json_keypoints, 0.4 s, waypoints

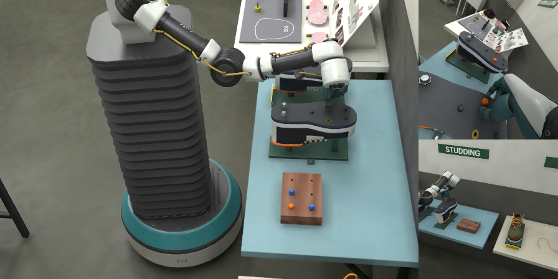R 574 -302 182, 0 0 -100, 27 96 0, 15, tips 15 26 124, 15 68 125, 7 44 74, -10 40 66, -22 39 60. Base. Camera 264 -1600 1338, -4 71 -70, 100 -2 -8
{"arm": {"points": [573.4, -301.3, 302.0, 569.0, -318.4, 182.0, 578.2, -285.0, 181.9], "thumb": [15.2, 26.2, 124.4], "index": [15.0, 67.8, 125.3], "middle": [6.6, 43.9, 73.9], "ring": [-9.9, 40.3, 65.8], "little": [-21.6, 39.2, 59.7]}, "base": [0.0, 0.0, 0.000]}

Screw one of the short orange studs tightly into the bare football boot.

{"arm": {"points": [573.2, -300.4, 301.9, 572.2, -318.0, 181.9, 574.3, -283.4, 181.8], "thumb": [15.2, 25.8, 124.5], "index": [14.8, 67.8, 125.7], "middle": [6.6, 44.0, 74.1], "ring": [-9.9, 40.3, 65.4], "little": [-20.8, 39.0, 59.2]}}
